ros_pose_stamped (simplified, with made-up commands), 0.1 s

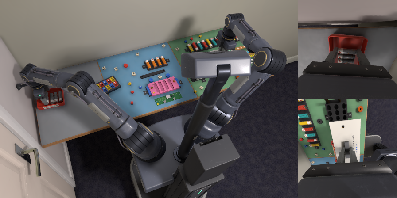R 372 -381 198, 0 0 -100, -100 0 0, 13. L 511 583 33, 0 0 -100, 100 -10 0, 62. Base. Camera -326 335 1202, 47 -21 -86, -35 -94 4
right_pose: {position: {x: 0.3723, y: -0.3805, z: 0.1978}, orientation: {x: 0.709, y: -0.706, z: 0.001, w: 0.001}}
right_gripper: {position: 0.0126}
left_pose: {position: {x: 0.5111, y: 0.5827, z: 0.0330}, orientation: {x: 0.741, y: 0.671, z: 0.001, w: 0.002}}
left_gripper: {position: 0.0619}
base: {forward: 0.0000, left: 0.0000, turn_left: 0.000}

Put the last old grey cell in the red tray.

right_pose: {position: {x: 0.3721, y: -0.3807, z: 0.1981}, orientation: {x: 0.709, y: -0.706, z: 0.001, w: 0.000}}
right_gripper: {position: 0.0004}
left_pose: {position: {x: 0.5112, y: 0.5824, z: 0.0251}, orientation: {x: 0.741, y: 0.671, z: 0.002, w: -0.003}}
left_gripper: {position: 0.0769}
base: {forward: -0.0001, left: 0.0000, turn_left: 0.000}
